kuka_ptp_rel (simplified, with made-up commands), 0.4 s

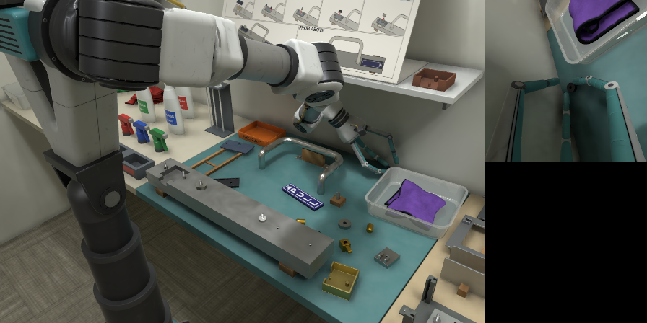R joints 72 13 -124 52 51 -71 -51, 755 -303 27, 34 -64 -69, -33 61 -72, 31, tips 0 -22 200, 19 11 199, -19 11 199. Torso joints 452. Base. Camera -242 -655 672, 61 59 -52, 66 -75 -8

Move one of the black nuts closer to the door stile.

PTP_REL {A1 -0.32, A2 -0.12, A3 0.07, A4 -0.41, A5 -0.18, A6 0.23, A7 0.14}
GRIP(30.4)
